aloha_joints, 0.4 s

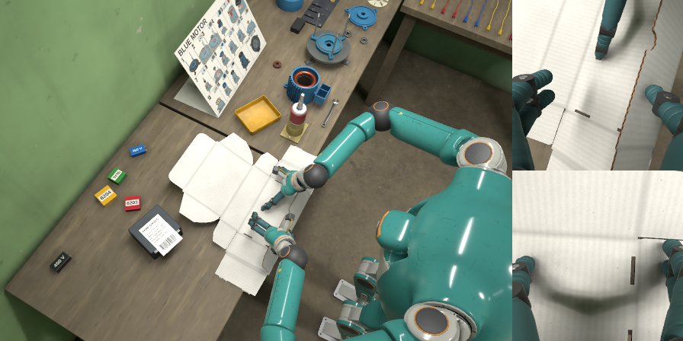R joints 68 38 -68 102 36 -79 163, 525 -69 819, 51 2 -86, 9 -100 3, 126, tips 0 -76 145, 12 74 146, -12 77 145. L joints 76 63 -83 122 38 -40 107, 472 72 879, 49 -49 -72, -87 -26 -42, 96, tips 0 59 145, 12 -54 147, -12 -54 147. Torso joints 472. Base. Camera 356 508 2086, 18 -43 -89, -89 -46 5
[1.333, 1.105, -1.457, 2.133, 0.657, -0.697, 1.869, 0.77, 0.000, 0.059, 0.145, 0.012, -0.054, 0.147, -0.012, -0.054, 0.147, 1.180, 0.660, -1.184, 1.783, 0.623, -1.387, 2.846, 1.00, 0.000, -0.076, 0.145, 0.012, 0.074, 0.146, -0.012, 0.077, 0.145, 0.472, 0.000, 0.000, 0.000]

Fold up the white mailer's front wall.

[1.417, 1.135, -1.473, 2.146, 0.741, -0.703, 1.855, 0.68, 0.000, 0.049, 0.146, 0.012, -0.054, 0.146, -0.012, -0.053, 0.146, 1.173, 0.646, -1.202, 1.751, 0.618, -1.380, 2.840, 0.95, 0.000, -0.072, 0.147, 0.012, 0.074, 0.147, -0.012, 0.068, 0.148, 0.470, 0.000, 0.000, 0.000]
